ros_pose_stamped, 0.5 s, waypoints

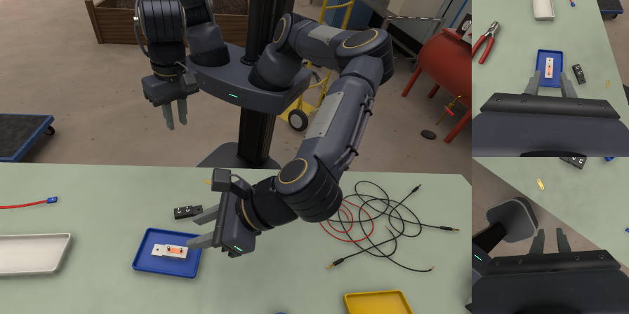R 502 115 159, 0 -1 -100, 97 -25 0, 24. L 673 328 112, 33 -63 -70, -88 -47 0, 38. Camera 830 495 525, -61 -38 -70, -57 82 5
right_pose: {position: {x: 0.5016, y: 0.1152, z: 0.1593}, orientation: {x: 0.790, y: 0.613, z: -0.001, w: 0.003}}
right_gripper: {position: 0.0237}
left_pose: {position: {x: 0.6731, y: 0.3283, z: 0.1117}, orientation: {x: 0.791, y: -0.475, z: 0.330, w: 0.199}}
left_gripper: {position: 0.0377}

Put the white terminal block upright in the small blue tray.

right_pose: {position: {x: 0.5019, y: 0.1153, z: 0.1590}, orientation: {x: 0.790, y: 0.613, z: 0.000, w: 0.003}}
left_pose: {position: {x: 0.6732, y: 0.3289, z: 0.1146}, orientation: {x: 0.790, y: -0.476, z: 0.331, w: 0.200}}
